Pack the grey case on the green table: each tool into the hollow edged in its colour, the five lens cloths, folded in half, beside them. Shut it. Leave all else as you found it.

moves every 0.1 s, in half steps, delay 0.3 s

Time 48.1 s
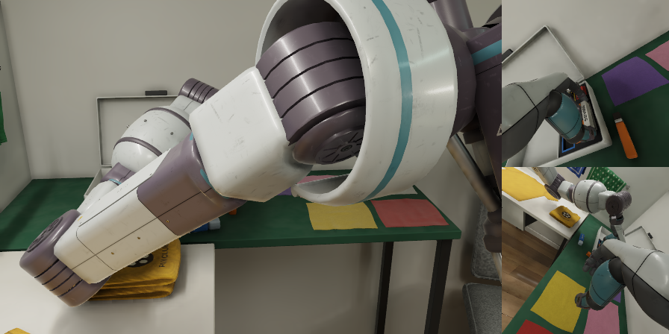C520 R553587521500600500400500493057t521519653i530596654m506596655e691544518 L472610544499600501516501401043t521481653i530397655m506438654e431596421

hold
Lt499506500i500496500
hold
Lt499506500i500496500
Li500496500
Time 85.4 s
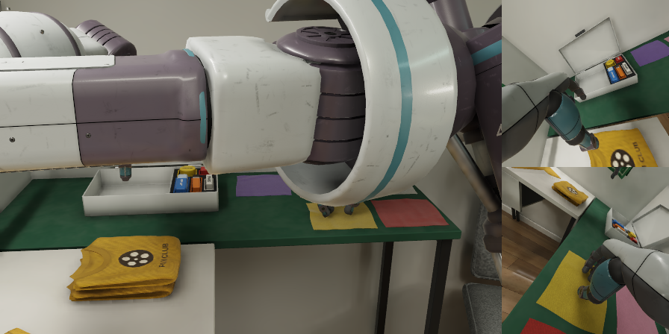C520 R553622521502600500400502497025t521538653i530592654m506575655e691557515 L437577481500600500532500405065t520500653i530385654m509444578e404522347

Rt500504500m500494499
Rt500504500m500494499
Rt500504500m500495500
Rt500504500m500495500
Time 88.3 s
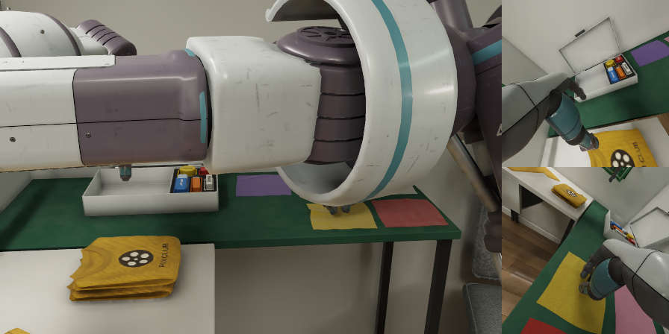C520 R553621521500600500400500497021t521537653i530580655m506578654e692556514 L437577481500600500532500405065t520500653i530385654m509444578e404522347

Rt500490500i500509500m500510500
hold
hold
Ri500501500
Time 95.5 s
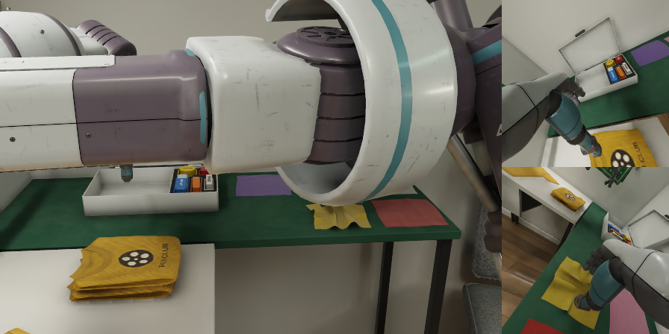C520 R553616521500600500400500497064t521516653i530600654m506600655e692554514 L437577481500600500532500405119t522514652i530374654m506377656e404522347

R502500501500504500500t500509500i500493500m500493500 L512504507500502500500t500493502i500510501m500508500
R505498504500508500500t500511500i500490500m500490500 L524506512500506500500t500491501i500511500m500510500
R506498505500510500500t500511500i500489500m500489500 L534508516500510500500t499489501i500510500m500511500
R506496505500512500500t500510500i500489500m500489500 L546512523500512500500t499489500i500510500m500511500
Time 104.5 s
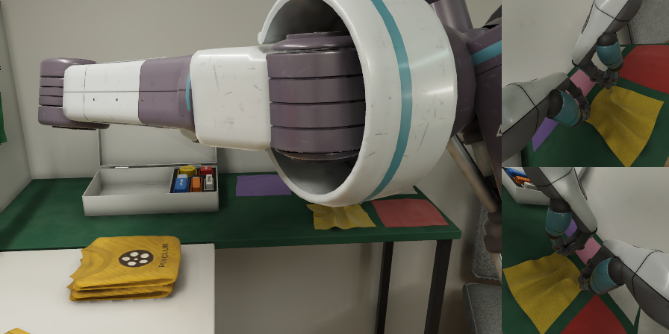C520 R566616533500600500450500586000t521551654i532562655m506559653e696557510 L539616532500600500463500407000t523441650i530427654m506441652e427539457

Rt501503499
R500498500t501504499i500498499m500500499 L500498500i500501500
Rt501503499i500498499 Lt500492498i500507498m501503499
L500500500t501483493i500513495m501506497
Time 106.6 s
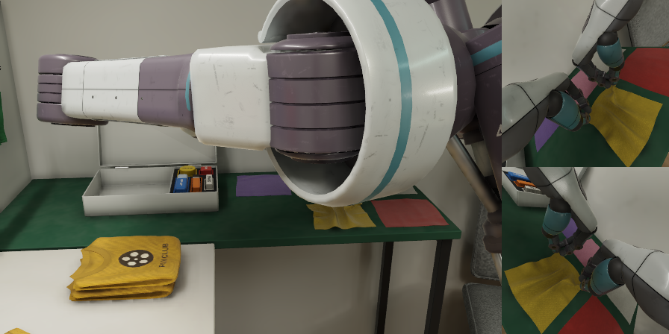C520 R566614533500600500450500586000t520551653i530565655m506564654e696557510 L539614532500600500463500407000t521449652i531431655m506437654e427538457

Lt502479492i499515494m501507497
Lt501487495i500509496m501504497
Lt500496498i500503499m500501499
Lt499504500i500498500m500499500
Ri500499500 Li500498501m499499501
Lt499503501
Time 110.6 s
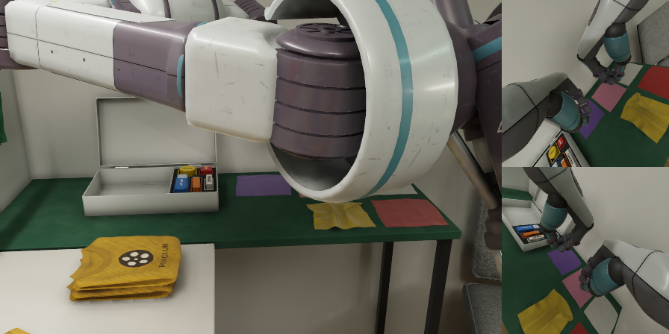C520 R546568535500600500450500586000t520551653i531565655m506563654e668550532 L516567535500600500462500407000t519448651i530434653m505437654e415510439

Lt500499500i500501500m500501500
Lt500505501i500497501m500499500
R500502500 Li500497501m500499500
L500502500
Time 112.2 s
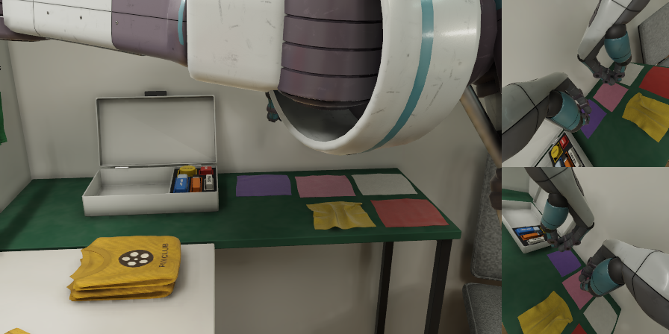C520 R545567535500600500450500586000t520551653i531565655m506563654e671537526 L515567535500600500463500407000t519450651i531432654m506436654e417499437

R502500501e507474485 L500500500t502479491i499514494m501508496e508478494
R502496501e505478488 L500498500t501487495i500508497m501505498e507482495
Re504486493 Lt500495498i500502499m500503499e504486495
L500496500t499503501i500497501m499500500
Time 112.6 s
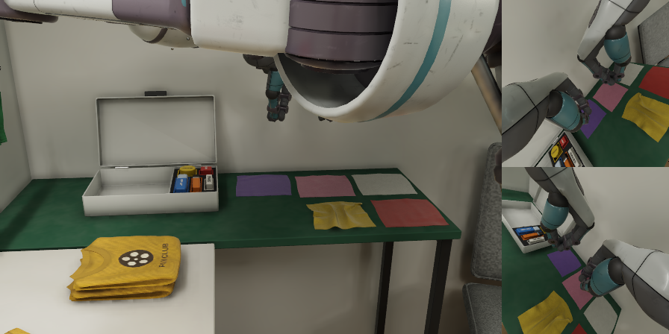C520 R545567535500600500450500586000t520551653i531565655m506563654e673531523 L515567535500600500462500407000t519446650i530436653m505437654e419493436

Lt499505501i500496501
Li500497501
L499496502i500499501
Lt500495499i499504499m501502500
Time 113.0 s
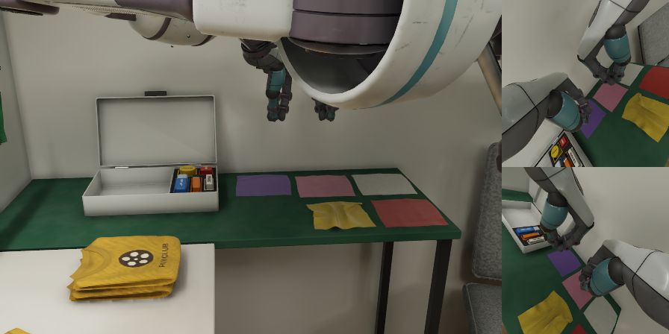C520 R545567535500600500450500586000t520551653i531565655m506563654e674529522 L515567535500600500462500407000t518448651i531433654m505436654e420492435

Lt501487496i499509497m501504498
Lt499495499i499503499m501505498
Lt499510503i499482504m502512486
Lt498536506i497460506m503516464
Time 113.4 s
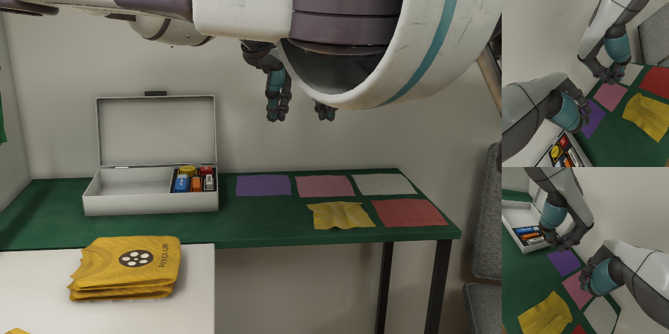C520 R545567535500600500450500586000t520551653i531565655m506563654e674529522 L515567535500600500462500407000t518447650i530435653m505437654e420491435

Lt497552503i494443500m503510448
Lt496548498i494461497m501501457
Lt503533496i495474494
Lt504520496
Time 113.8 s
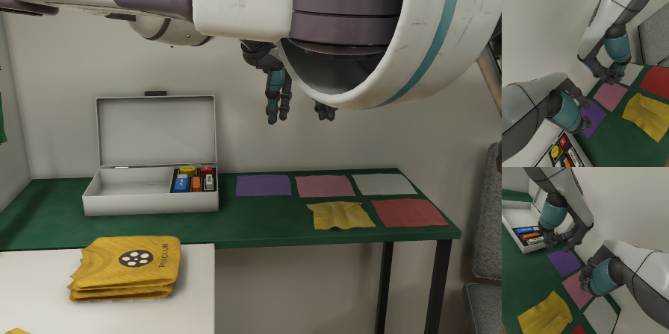C520 R545567535500600500450500586000t520551653i531565655m506563654e674529522 L515567535500600500463500407049t516488656i526387658m508452609e420491435

Lm500498496
Lm500498496
Rt501499500i500504501m500498499 Lt501501500
Rt500483504i499523505m501490488
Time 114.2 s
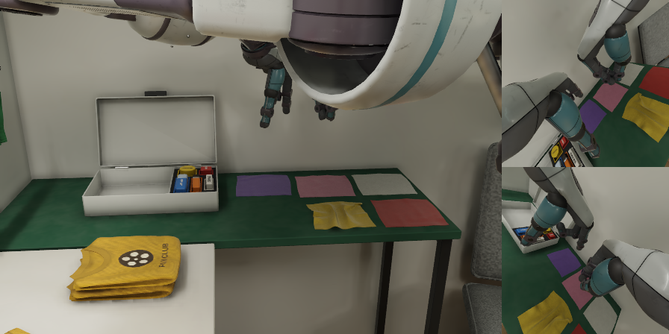C520 R545567535500600500450500586000t520551653i531565655m506563654e674529522 L515566535500600500463500407084t519514652i522371653m508447596e420491435

Rt498464504i496545503m503484465 Lt501499500
Rt500447500i496551498m503491449
Rt502454497i495541494m501500458 Lt501499500
Rt502468495i494524494 Lt501499501i499500500
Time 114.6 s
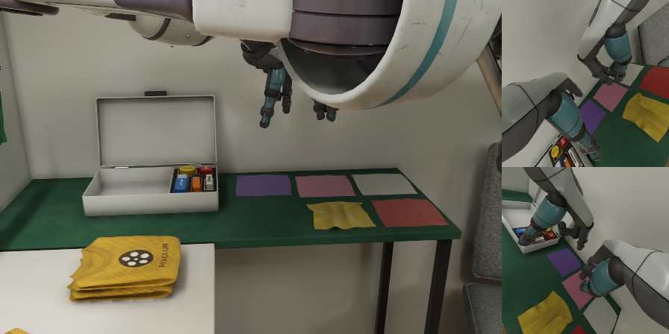C520 R545567535500600500450500586014t520535656i530588659m507552639e674529522 L515566535500600500462500407086t520515651i522370653m508446593e420491435

hold
Ri497502499m500502496
Rt500504501m500502496 Lt501497501i500501500
R503506497499502502500t500508501i499496501 L504504498500498497500t500493501i500504501
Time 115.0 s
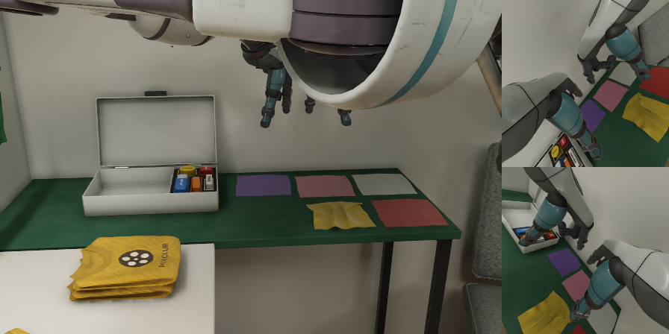C520 R545567535500600500450500586083t521488652i522630653m508552597e674529522 L515566535500600500462500407085t521513652i522371653m508446593e420491435

R509514495499504504500t500511501i500493502 L509512495500496497500t500490501i500507502
R518526491498508506500t500511500i500491501 L516526490500492494500t500489501i500509502
R526536488496512507500t500511500i500490501 L522536487499488492500t500490501i500510501
R530546486498514509500t500511500i500490500 L527544483498486490500t500494500i500510500
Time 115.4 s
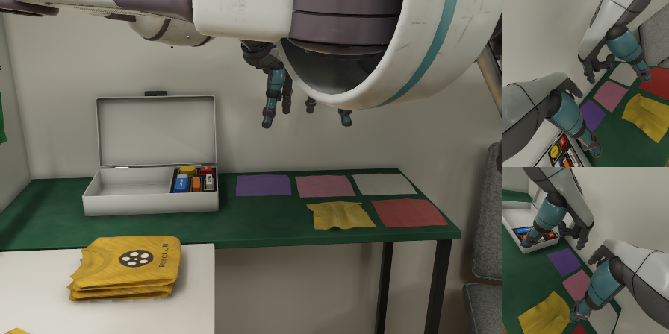C520 R546569535498600500451499587072t521496653i521624654m508554593e675530521 L516568535501600500464501407075t521506653i521376654m508446593e420493435

R533548483497514510500t500511500i500490500 L530548483496486489500i500510499e505540504
R533548483497514510500t500511500i500489500 L530550483496486489500t500500498i500510500e506542505
R534548484497516510500t500511500i500489500 L530548483499484489500t500496499i500510500e506548502
R533554483497516510500t500503500i500489500 L531552482499484489500t500492500i500510500
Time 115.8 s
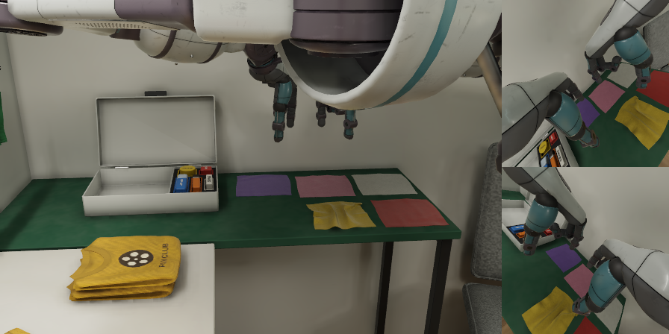C520 R552578531491600498460499592052t521510653i522611655m508554593e683532515 L522577531509600499474501404059t521498653i522390655m508446593e421501436

R533550483497514510500t500502500i500495500 L531548482499486489500t500490500i500509500
R534550481495514512500t500502500i500495500 L531550482496486489500t500489500i500504500
R535550483495516512500 L531552482496486489500t500499500
R533552483495516512500t500499500i500499500e534498469 L530550483497484487500t500494500i500509499m501500498e509556495
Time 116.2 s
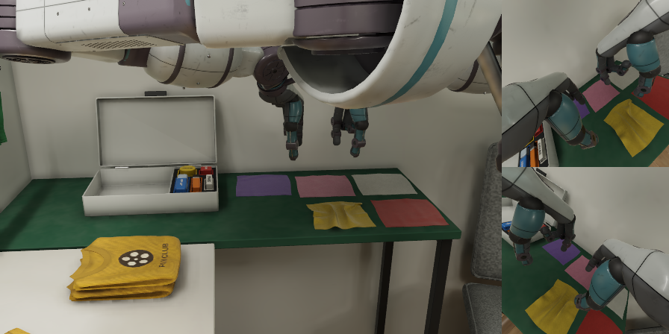C520 R559588528484599496470499595040t522516653i521600655m508554593e691534508 L528588528517599499484501401045t521489653i522402655m508446593e422511436

R530554486495516512500t500507499i500492499m500500498e530498470 L527552483497482487500t500499500i500502500m501500500e509558492
R524554487497514510500t500501500i500499500m500501500e523504475 L523552485499486489500t500495500e512556492
R520556488498510506500t500504500i500496500 L522556487500490494500t500498500i500499500m500500501e512554495
R512558489500506503500t500499500i500502500m500500501 L518556491500494497500t500490499i501509499m500500497e515548497
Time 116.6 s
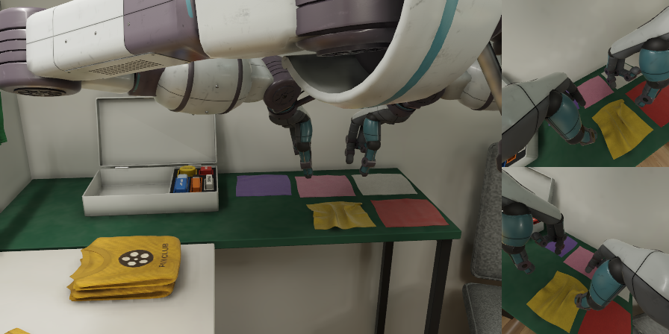C520 R565599524475597495481500598033t521520653i522594654m508554592e699534501 L535598524526597499496500400037t521484653i522406654m509446592e424523436

R506560492500506500500t500499500i500501500 L515558494500496500500t500499500i500499500m499500500e517546499
R501560496500504500500 L511560496t500499500e515542497
R498556496 L509558495500496500500m500500502e514540496
R498546496500502500500 L505546497t500501500e511532496
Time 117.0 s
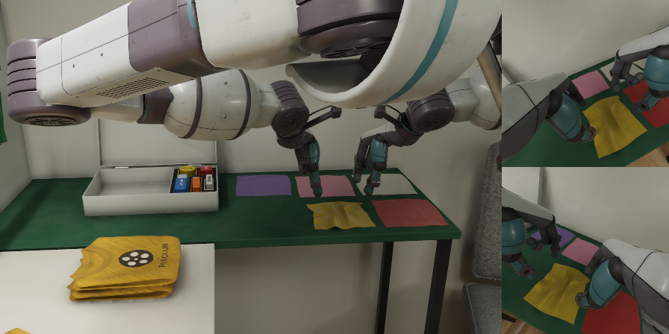C520 R567609523473596496486500599034t521521653i522595654m508554593e700537497 L538608523527596500500500400030t521478653i522410654m509446591e427533435

R498532499 L504534498e508524496
R500518500 L503518500e504514498
R500508500 L501506498e501506498
Le500502500
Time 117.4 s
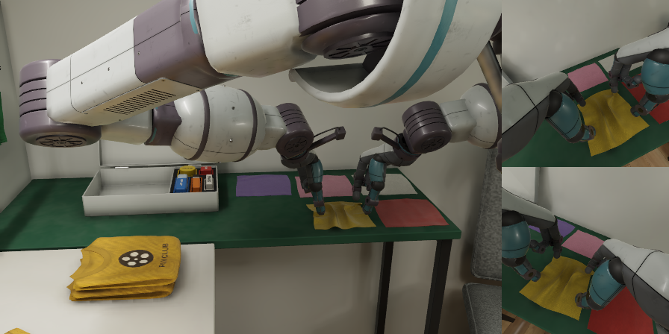C520 R566619522473596496487501599034t521520653i522596655m508554593e698542497 L539619522528596500502499400035t521480653i522404655m509446593e429540435

hold
R500498500
R500500500 L500502500
R500504500 L500504500503500500500
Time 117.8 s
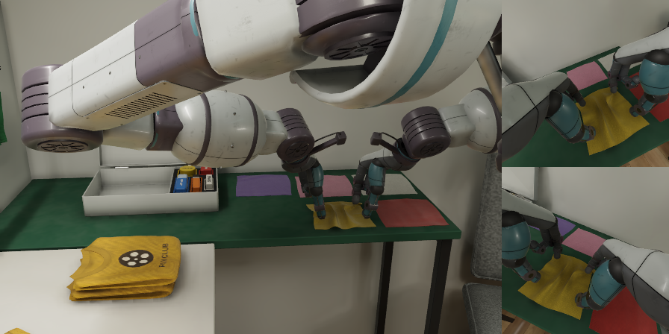C520 R566620522473596496487500599034t521520653i522596655m508554593e698543496 L540619522527596500502500400035t521480653i522404655m509446593e430541434

R500508500503500500500 L500506500
R500510500 L500510500
R500510500503502500500 L500512500503500500500
R500512500503502500500 L500512500
R501510498503500500500 L500510500
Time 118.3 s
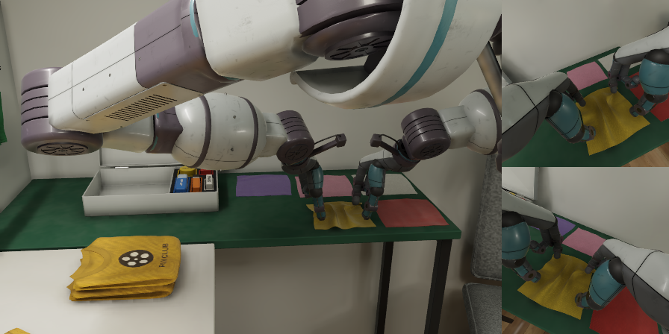C520 R566621522473596497487499599034t521520653i522596655m508554593e698544496 L540621522528596501502501400035t521480653i522404655m509446593e430542434

R501510498 L500506500502500501500
R500512500502500501500 L500508500
hold
hold
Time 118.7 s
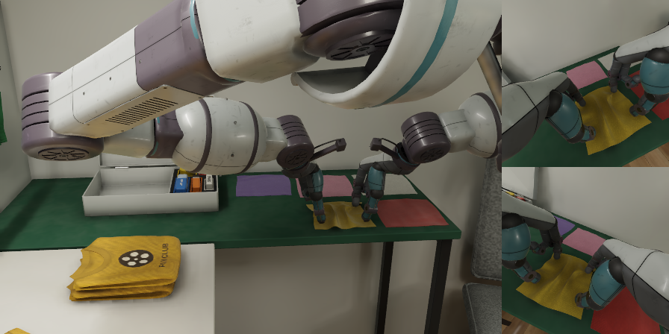C520 R566622522473596498487498599034t522520653i522596655m508554593e698544496 L540622522527596503502502400035t522480653i522404655m509446593e430544433

R500508500 L499506502t500499500i500501500
R500506500t499503500i500496500 L499504502t500496500i500504500
R499504502t499507500i500493500 Lt499493500i500507500
Rt500510500i501490500 Lt499489500i501510500
Rt500511500i501489500 L500504503t499488500i501511500
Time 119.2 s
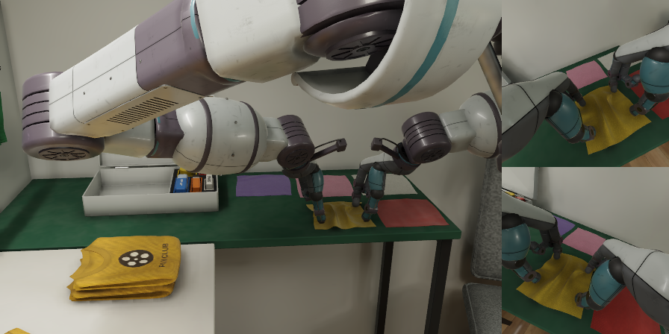C520 R567622522472596498488498599034t522521653i522596655m508554593e698544496 L539622522527596502502502400034t522480653i522405655m509446593e430544433

Rt500511500i501495500 Lt500488500i501505500
R500506503t499510500i500495500 Lt500490500i501505500
Rt500505499i501495499 Lt500494499i501506499m500500499
Rt501514496i502485496m500500497 Lt501486496i502516496m500500496
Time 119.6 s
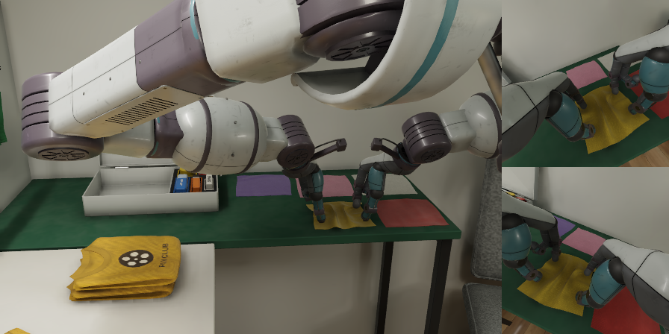C520 R566622522472596498488498599022t522527653i523584655m508554593e698545496 L540622522527596502502502400022t522474654i523416655m509446593e430544433

Rt502525493i504477493m500499496 Lt501477493i503523493
Rt501524493i503479493m500500496 Lt501481495i503517495m500500496
Rt501514496i502487496m500500496 Lt500495499i501503500m500500496
Rt500506499i501495499m500500496 Lt499506502i499493503m500500496
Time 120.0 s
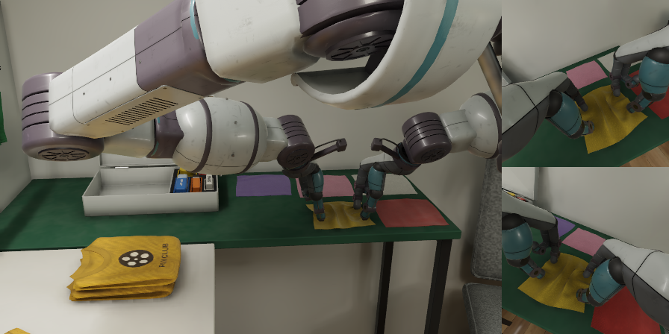C520 R567623522472596499488498599000t523541651i525569651m508554590e698545496 L540622522527596502502502400000t523458651i525432651m509446590e430544433

Rt500502500i500499501m500500496 Lt499507503i498493503m500500496
Rt500499501i500502502m500500496 Lm500500496
Rt500500501i500501501m500500496
Rt500498501i500501501m500500496 Li500500501m500499499
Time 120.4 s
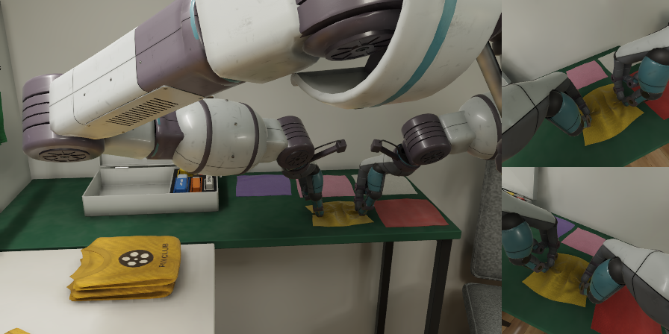C520 R566623522472596499488497599000t523548649i526563650m508554586e698545495 L540622522527596503502502400000t522456650i526433652m509446586e430544433

Ri499501501m500501497 Lt500501500m500500501
R500502500t500505499i500495499 Lt500496499i501506499
R500506500t500504499i500495499 L500506500t501489497i502512496
Rt500505499m500501499 Lt502484495i503516494m500499498
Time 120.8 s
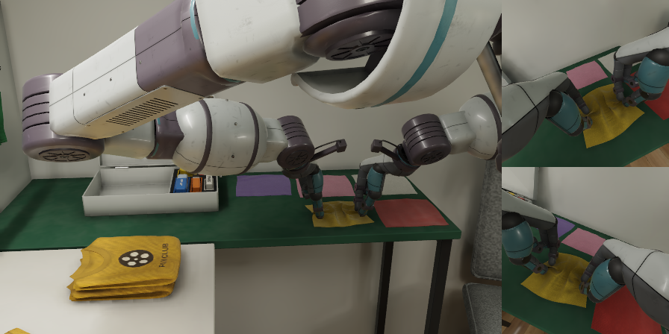C520 R566623522472596499488497599000t522546651i526566652m508554580e698545495 L540622522527596503502502400001t522458652i524429654m509445583e430544433

Rt500508498i501493498 L500504500t501485495i502513494m500499497
Rt501510497i502490496 Lt501485495i502513494
Rt501513496i502488495 Lt502483494i503515493m500499497
Rt502516495i503486494
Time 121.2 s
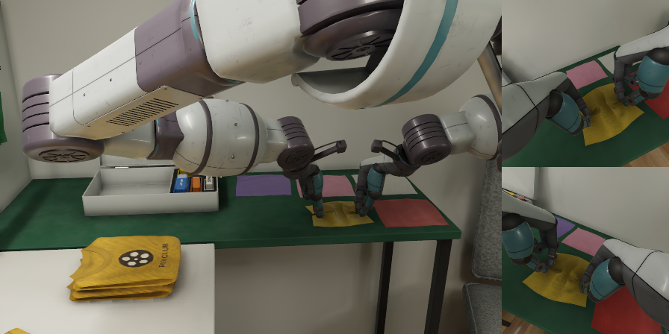C520 R566623522472596499488497599000t522547651i525564652m508555579e698545495 L540623522527596503502502400000t523452651i526438652m509445582e430544433

Rt502518494i503483493 Lt502483494
Rt502518493i503483492 Li500516493
Rt502519493i502482492
Lt501483494
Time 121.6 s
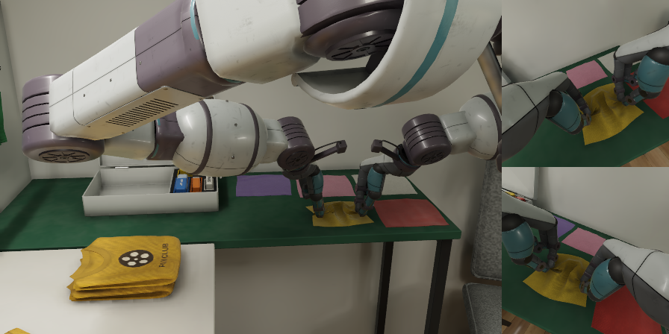C520 R566623522472596499488498599000t522548651i527562652m508556579e698545495 L540623522527596503502502400000t523451651i530438652m509444579e430544433

hold
Rt502520493 Li494513494
Ri503481492 Lt501483494i494514494
Lt499506503i492491503m500502506
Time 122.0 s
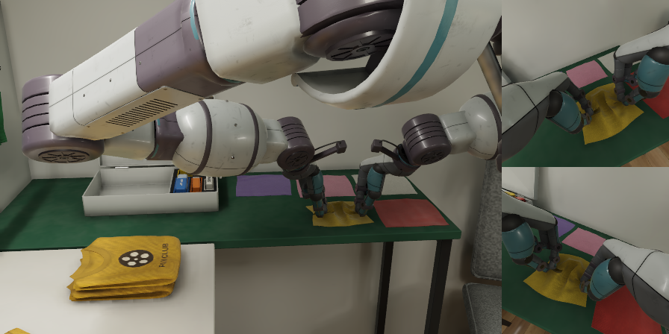C520 R566623522472596499488498599000t522548651i526562653m508556579e698545495 L540623522527596503502502400000t523450651i534440652m509444579e430544433

Ri504480491 Lt502502502i499496502m500502514
Rt502521492i501480490 Lt503500502i500500501
Lt502499501
Lt502498501i501504499
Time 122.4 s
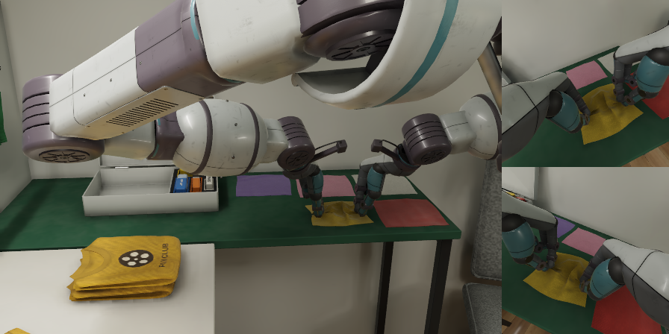C520 R566622522472596499488498599000t522548652i529561654m508556579e698545495 L540622522527596503502503400000t519450651i525435654m509445582e430544433

L502506501t501498501i500504499
R500504503 L502504501t501497500
R500500503 L502500501t502495500e499496502
R500494503 L500494500t502496500e499492502
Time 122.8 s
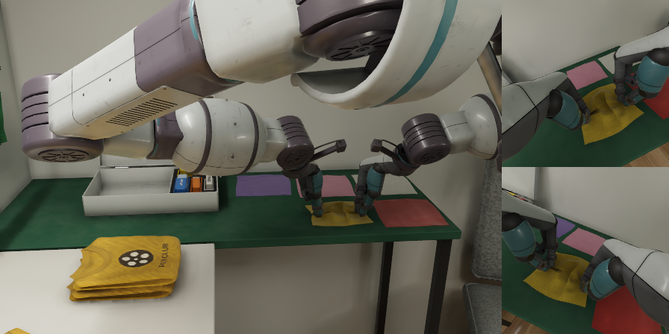C520 R566622522472596499488497599000t521548652i526561653m508556579e698545495 L539622522527596503502503400000t520449653i525434655m509446593e430544433

R502488501 L500488500t503489496i502512496m500500498e497492500
R500484500t503517494i503485493m500500499 L500482500t504479492i504522492m500501496e497490500
R501484498t502512497i502490496 L500482500t505473488i505528488e496490502
R500484500t502514495i501487494 L500484500m500500496e497490503
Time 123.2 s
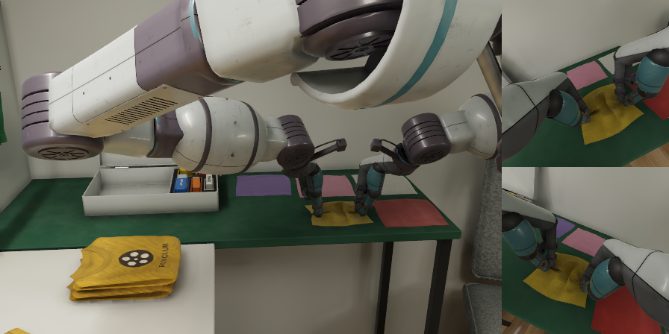C520 R566622522472596499488497599000t521548652i526561653m508556579e698544496 L540621522527596503502502400000t519449654i525433656m509446593e430543433

Rt502517494i500484493 Lt505473489i503527488m500500496e499496502
Rt502520493i502481492 Lt503499500i499501500m500500496
Rt503522491i503479490 Lt503501500i499500500m500499498
R500500500i502478490 L500500500t503501500m500499502
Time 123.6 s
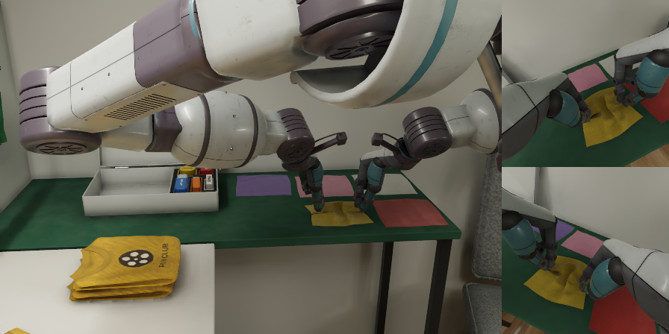C520 R566618522472596499488497599000t521548652i526562654m508556578e699543496 L540618522527596503502503400000t519447653i526436655m509446588e429541433

Rt503519492i503480491m500500499 Lt503491497i502510497m500499501
Rt503512495i502488495m500501497 Lt502493498i501507498m500500496
Rt502504498i502495498 Lt502497499i501502499m500500496
Rt501498500i500502501 Lt502499499i500499500m500500501
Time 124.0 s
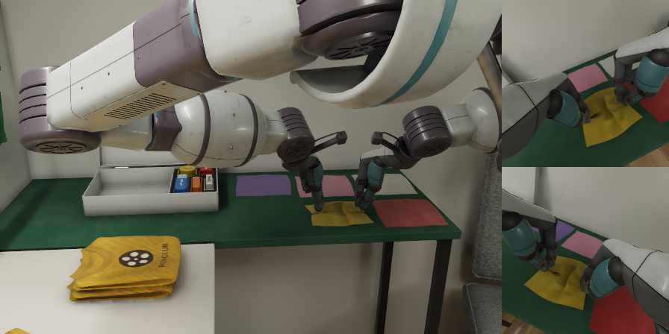C520 R566618522472596499488497599000t520549652i526562654m508556578e699543496 L539618522527596503502503400000t519450653i525435655m509445587e429541433

Ri499503501m500499503 Lt502500499m500500506
Rm500498506 Li500497500m500500507
Rm500498507 Lt502497499i500498500m500500505
Rt501506498i501494498m500499506 Lt501496499i500499500
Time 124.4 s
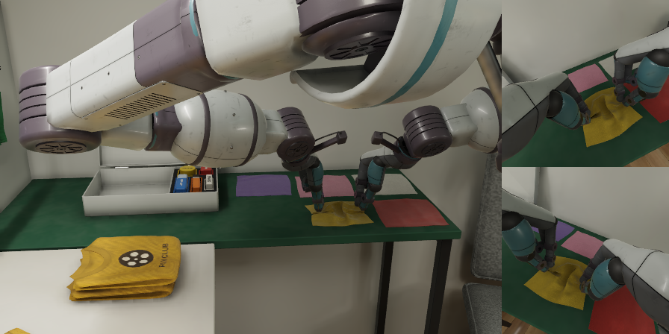C520 R566618522472596499488497599000t520546652i526564655m508556576e699543496 L539618522527596503502503400000t520452653i526436655m509446586e429541433

Rt502516494i503484493m500500503
Rt500494501i499503501m500500503
Rt500496501m500500509
Rt500497501 Li500497501
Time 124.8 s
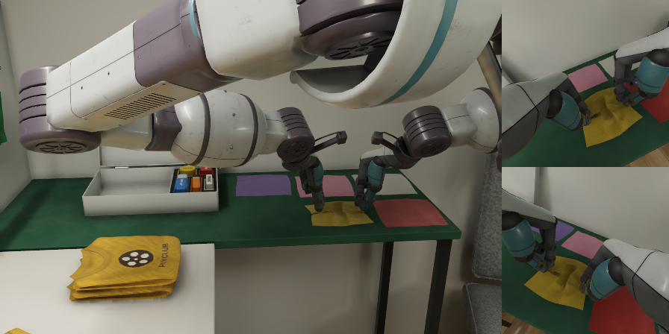C520 R566618522472596499488497599000t521547651i526563654m508554583e699543496 L539618522527596503502503400000t520453653i526437655m509446591e429541433

Rt500500501i499501500
hold
Rt500502501i500499500 Lt501495498i500501499m500500499
Rt501503500 Lt501496499m500500497
